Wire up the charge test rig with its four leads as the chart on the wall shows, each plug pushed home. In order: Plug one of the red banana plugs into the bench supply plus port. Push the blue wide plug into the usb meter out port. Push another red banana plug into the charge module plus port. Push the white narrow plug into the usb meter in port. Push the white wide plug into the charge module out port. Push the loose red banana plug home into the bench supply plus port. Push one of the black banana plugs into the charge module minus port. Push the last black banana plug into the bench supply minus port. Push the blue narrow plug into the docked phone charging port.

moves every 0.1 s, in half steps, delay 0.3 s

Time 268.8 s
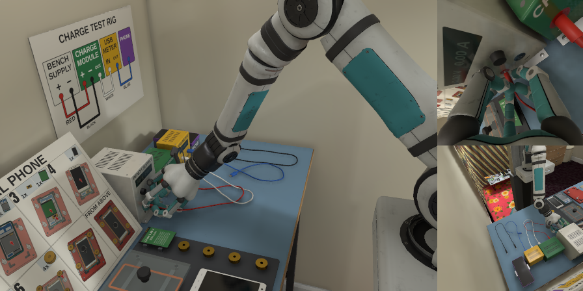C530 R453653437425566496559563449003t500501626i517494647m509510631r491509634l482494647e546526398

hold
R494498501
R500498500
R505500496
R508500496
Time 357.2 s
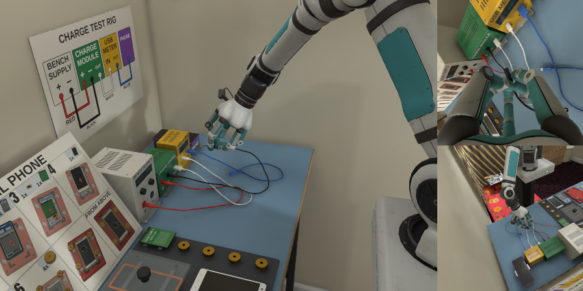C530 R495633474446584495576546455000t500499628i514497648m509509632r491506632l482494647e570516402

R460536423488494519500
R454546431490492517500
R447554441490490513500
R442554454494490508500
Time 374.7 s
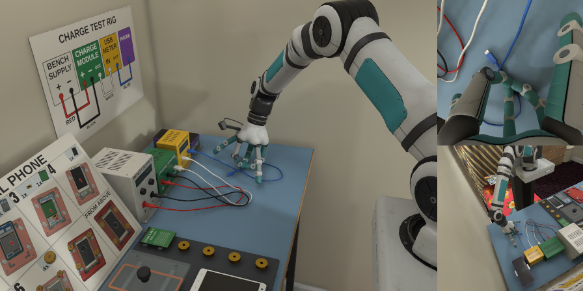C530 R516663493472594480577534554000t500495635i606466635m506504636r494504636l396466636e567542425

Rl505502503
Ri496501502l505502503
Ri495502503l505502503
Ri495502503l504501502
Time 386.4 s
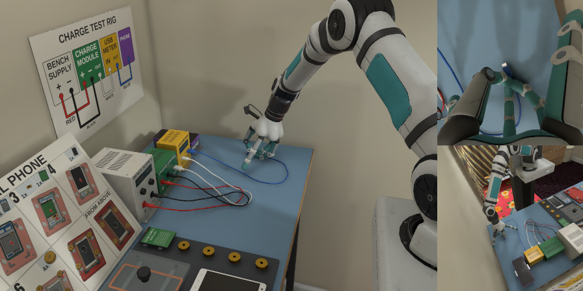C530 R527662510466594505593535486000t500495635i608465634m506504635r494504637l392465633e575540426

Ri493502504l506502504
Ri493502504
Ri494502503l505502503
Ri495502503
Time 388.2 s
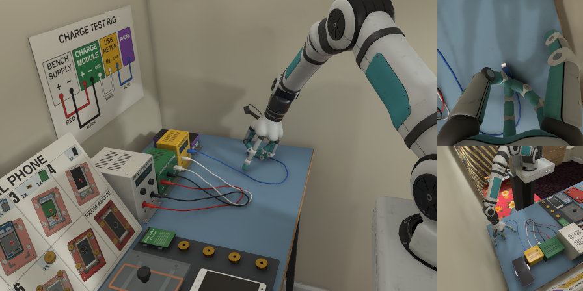C530 R527662510466594505593535486000t500495635i589471645m506504635r494504637l411471645e575540426

R502512494t500486498i519494488m507513500r493514500l485495490
Rt500484499i517495489m507514500r493514498l481494487
Ri513496491m507515501r492515500l486496490
Rm506513501r493513500
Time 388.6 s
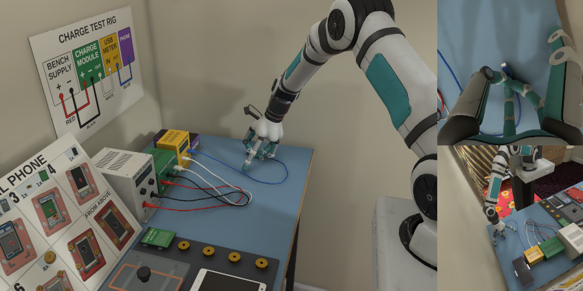C530 R527663510466594505593535486000t500493632i596469641m507505632r494505634l404469642e575540426

Ri503499497m506512502r494512502l497499497
Rm505510503r495511503
Ri502499498m504509504r495509504
R506510495i502499498m503508505r496508505l498499498
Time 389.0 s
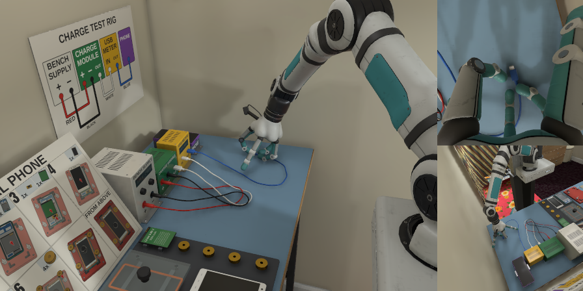C530 R527663510466594505593534487024t500478633i612464630m512515629r488515629l388464630e574540426

R506508495i504499496m503507505
R506504495i502499498m503507506r497507505
R505498496499500502500m503506506r498506505l499500499
R502490497499502502500i502499498m502505505
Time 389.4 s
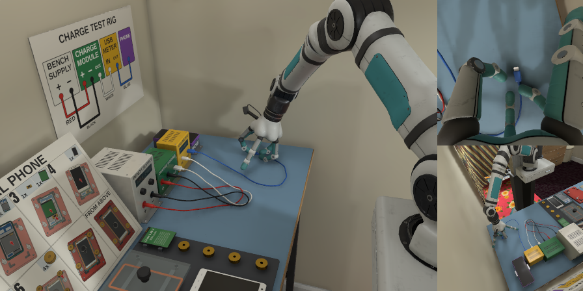C530 R527662510466594505593534486030t500478632i611464631m514519630r486519630l389464631e574540426

R496484499499504502500i501500499m501504504r499502503
R489478502500504500500m501502503r501497500
R488480503500506500500m499498500r503494498l498499498
R489486502500506500500m498495497r503494497
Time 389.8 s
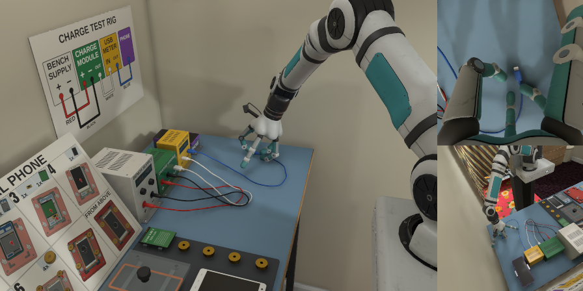C530 R527661510466594505593534485036t500478632i613463629m515523635r484524635l388464630e574539426

R492494501500504500500m498494496
R494496501m498496497l500500499
hold
hold
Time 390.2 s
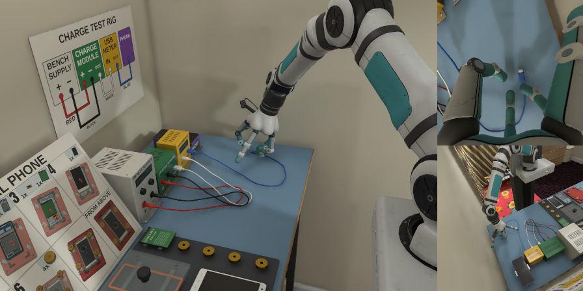C530 R524657511467594506592534481031t500478632i612464630m514521635r487519634l387463629e573538425

Ri501500498l493498493
Rl496499496
Ri500500499l509503507
Ri494502505l513504510
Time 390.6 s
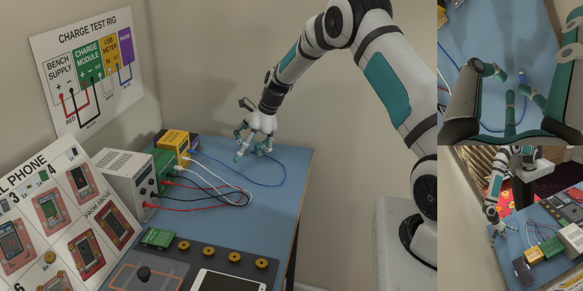C530 R523657512467594506592534481028t500478632i612464630m513518633r487518633l391465633e573538425

Ri484505512l519506513
Ri481506513l520506511
Ri481506512l520506510
Ri480507510l521507508
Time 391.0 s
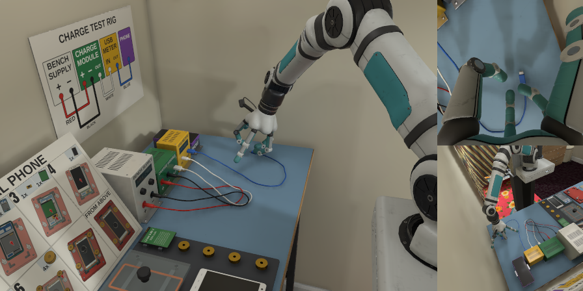C530 R523657512467594506592534481028t500478632i609465631m513518633r487518633l401468640e573538425

Ri479507508l522507506
Ri479507507l522507505
Ri478507505l520506503
Ri478507503l515505501
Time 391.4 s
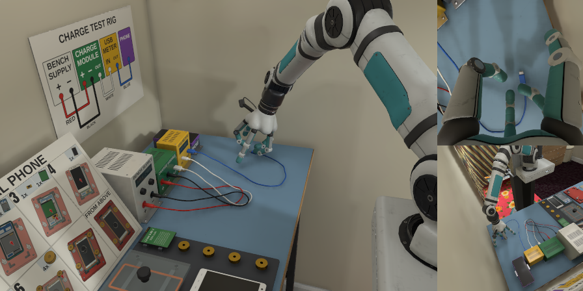C530 R523657512467594506592534481028t500478632i586472646m513518633r487518633l427476653e573538425

Ri501500498l491497498
Ri487504500l497499499
Ri478507499l509503499
Ri479507499
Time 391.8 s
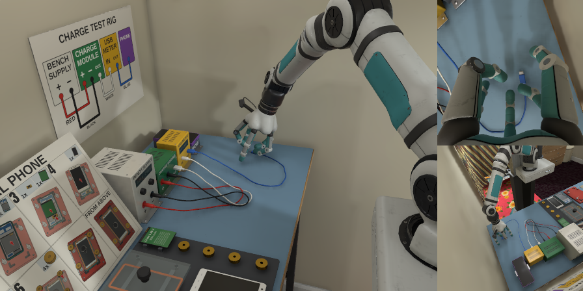C530 R523657512467594506592534481028t500479633i560481652m513518633r487518633l449483657e573538425

Ri479507497l514505499
Ri480506496l510504498
Ri483505496l509503498
Rl508503498
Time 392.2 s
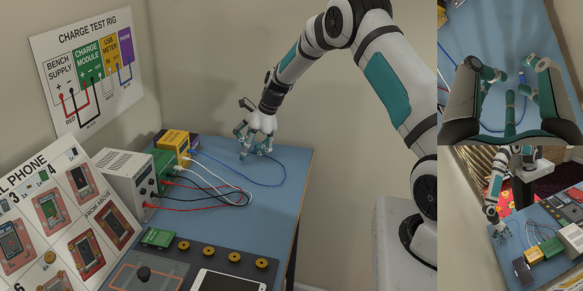C530 R523657512467594506592534481028t500478632i543486651m513518633r487518633l454485656e573538425

Rl507502497
Rl506502497
Rl506502497
Rl506502496
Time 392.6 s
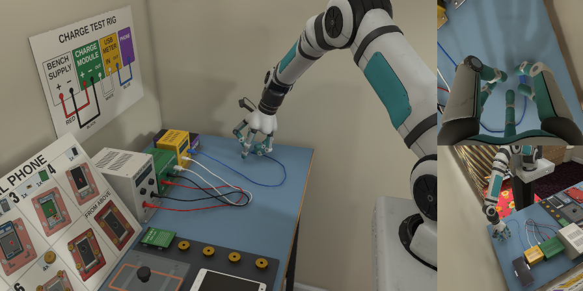C530 R523657512467594506592534481028t500478632i525492647m513518633r487518633l465489654e573538425

Rl506502496
R504500498500502500500l505501497
R510502500500512500500l503501498
R518502503500524500500
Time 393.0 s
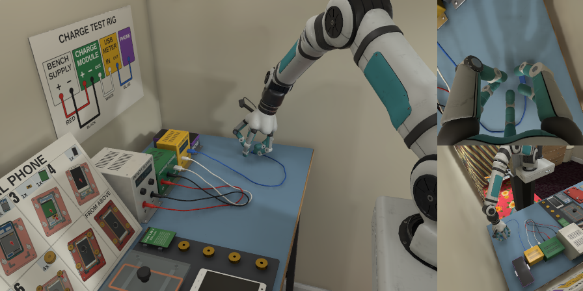C530 R523657512467594506592534481028t500478632i524492647m513518633r487518633l473491649e573538425

R522504504500530500500
R522506504501530498500
R518508503501524498500
R513508502500518500500
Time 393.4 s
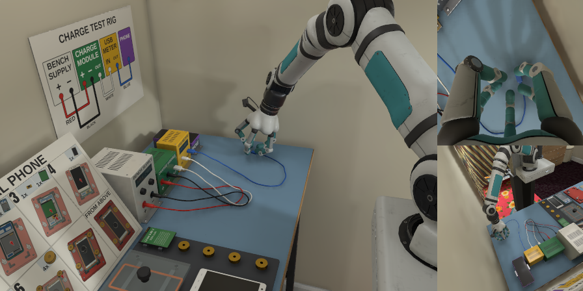C530 R525657513468594510589533470028t500478632i524492647m513518633r487518633l477492647e573538424

R510510500500512500500
R507510498
R505508496
hold
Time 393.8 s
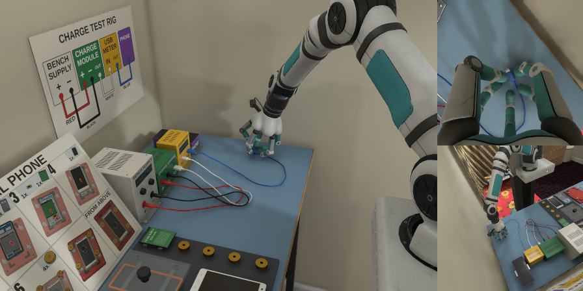C530 R528659514471594515583533455028t500478632i524492647m513518633r487518633l477493647e574537424

R502502497
hold
R502500497
hold
Ri491503500l509503500
hold
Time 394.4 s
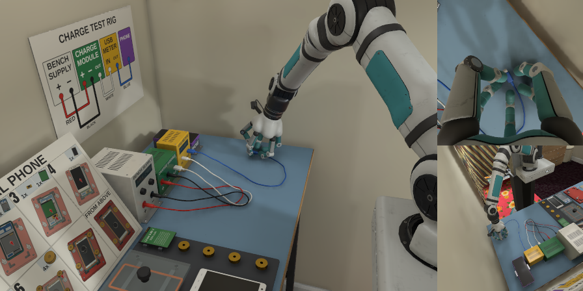C530 R528661514471594516583533454028t500478632i524492647m513518633r487518633l477493647e574537424

Ri491503500l509503500
Rl509503499
Rl510503498
Rl510504497
Rl506503497
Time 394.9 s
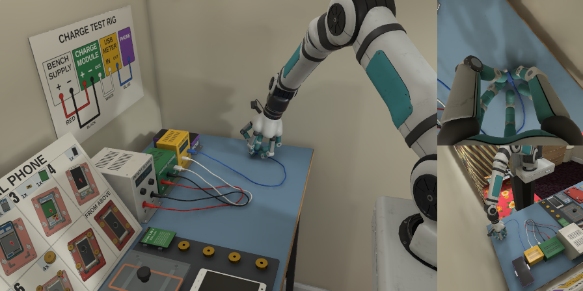C530 R528660514471594516583533454028t500478632i515495647m513518633r487518633l485495647e574537424

Ri498501499l502502497
Rl495499499
Ri497501499l491497501
Ri496501498l491496501
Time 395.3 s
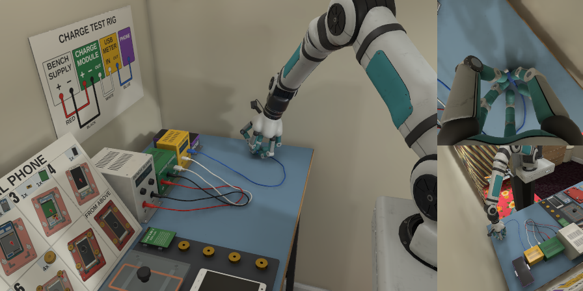C530 R528660514471594516583533454028t500478632i514495647m513518633r487518633l491498646e574537424

Rl495498502
Ri498501499l501500501
Ri501500501
R501500496i502499501l506501500
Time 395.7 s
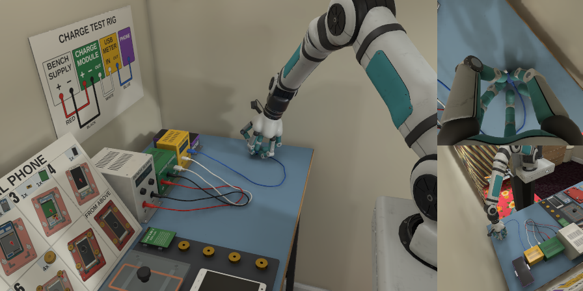C530 R529661514471594516583533454028t500478632i512496646m513518633r487518633l484495646e574537424

R498502493500496500500l508502499
R494502488500492500500l509502498
R492502481500486500500i501500500
R486502475500482500500l503501498
R480502470500478500500i499500500l498500498
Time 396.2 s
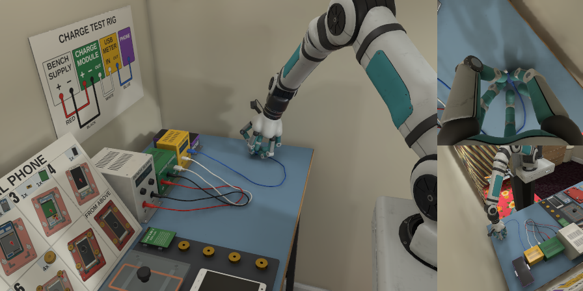C530 R528660514471594515583533455028t500478632i512496646m513518633r487518633l487496647e574537424

R477502468500476500500i497500499l491499501
R478502469500476500500i495500499l491499500
R481502471499476502500i495500499l494499502
R483500475499480502500l500499501
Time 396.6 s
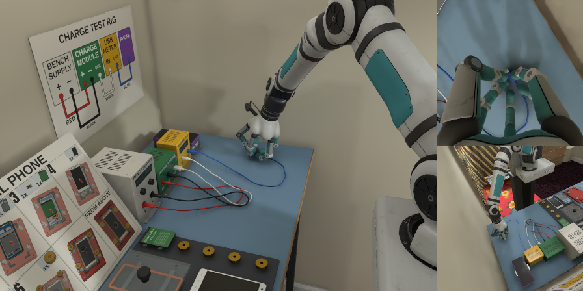C530 R525660510470595512588533466028t500478632i515496647m513518633r487518633l491497645e572536423

R487500480500484500500i499500500
R492500484500490500500i502500501l504500501
R496500489500494500500i504500501l504500500
Ri506500501l504500500
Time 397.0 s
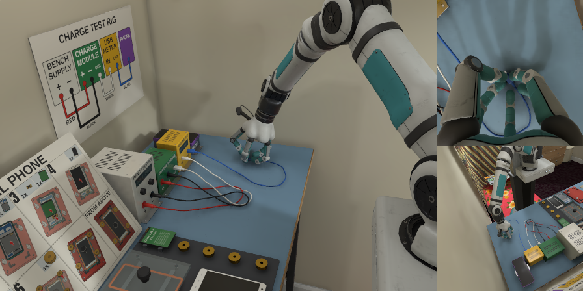C530 R520660504468595506593533481028t500478632i511496646m513518633r487518633l484496646e571536422

R501502496i506500500
Ri505499500l500500499
Ri503499500l497500499
R504500498t500497503i540486507m498497498r502497498l458487508
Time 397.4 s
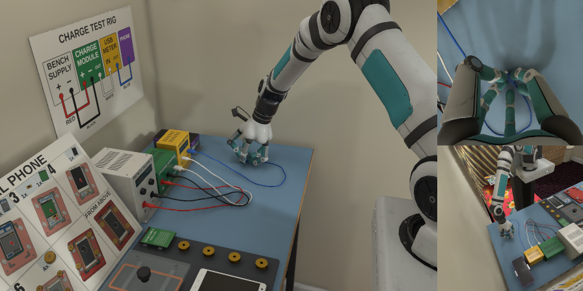C530 R518660502468595505594532487028t500478632i514496647m513518633r487518633l488496647e570535422

R504496498i591469487m494492494r506491494l405470489
R502492497t500507496i582473489m490486488r510486488l413472489
R502490497t500515489i547485486m489485487r511485486l446484486
R501482498500500503500t500514488i507498495m492489491r508489490l489497494
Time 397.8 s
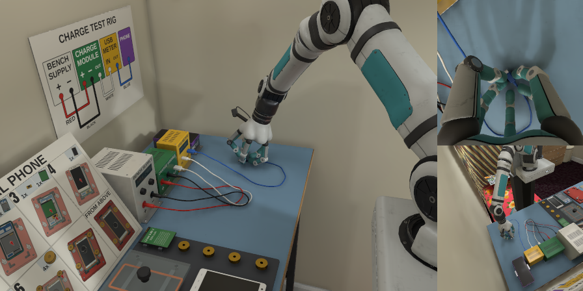C530 R518660502468595505594532486028t500478633i522493648m513518632r487518633l483494648e570535422

R501480498t500480508i515495488m507512509r494512508l484495487
R502482501500502503500t500478508
R502486501t500485505r494514509
R500490500499502502500t500501499
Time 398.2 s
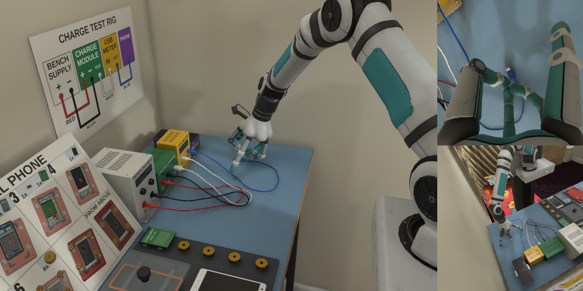C530 R518658502468594505593533486000t500489626i597468641m506503622r494503622l403469641e570534421

R500494500499502502500t500508499m501502501
R501496498502502501500t500503498i499500500m497496497r503496497l501500501
R501498498502502501500t500500499i500500499m500500501r499500500l499500500
Rt500502499i500500499m499500500r500499500
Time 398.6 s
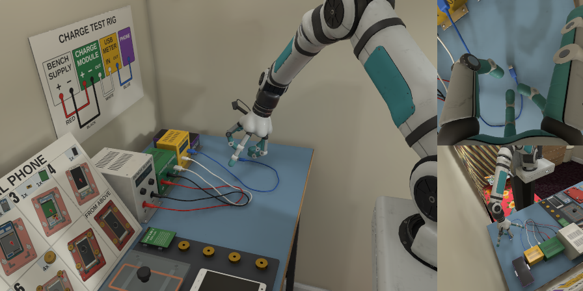C530 R517655503466594505593534485032t500471633i612463630m513517632r488517632l388464630e571533420

Rt500510496i498501502m497496497r503496497l503501503
Rt500516491m493491492r507491492l506502505
Rt500500501i498501502m502502501r499502501l502501502
Ri502499498l497499498
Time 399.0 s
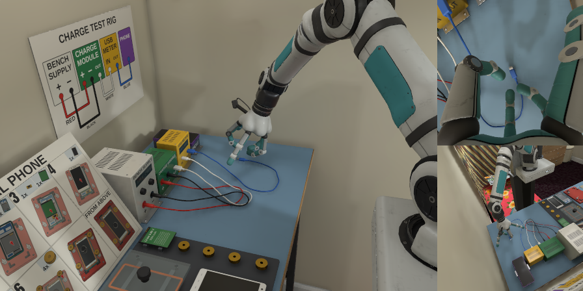C530 R517654504466594506592535484028t500474632i612464629m512516632r488516632l387463629e571532420

Rt500492506r495507505
Rm502503502
R502504497500502500500
R500512500500512500500
